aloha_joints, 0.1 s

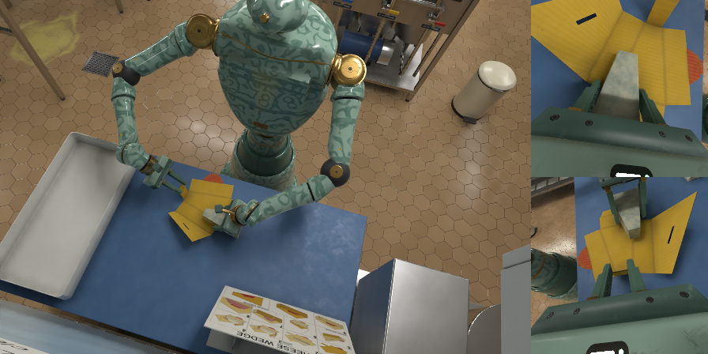R joints 50 54 -63 90 -84 68 -95, 463 -196 77, 2 77 -64, 100 -3 0, 27. L joints 71 16 -92 67 -96 55 -65, 513 -27 24, -1 -57 -82, -100 2 0, 64. Torso joints 373. Base. Camera 911 184 1292, -44 -8 -90, -31 95 7
[1.239, 0.277, -1.604, 1.172, -1.675, 0.964, -1.142, 0.59, 0.881, 0.947, -1.104, 1.564, -1.464, 1.179, -1.654, 0.24, 0.373, 0.000, 0.000, 0.000]

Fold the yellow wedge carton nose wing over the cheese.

[1.235, 0.277, -1.604, 1.171, -1.677, 0.957, -1.143, 0.52, 0.965, 0.937, -1.179, 1.632, -1.630, 1.183, -1.469, 0.21, 0.373, 0.000, 0.000, 0.000]
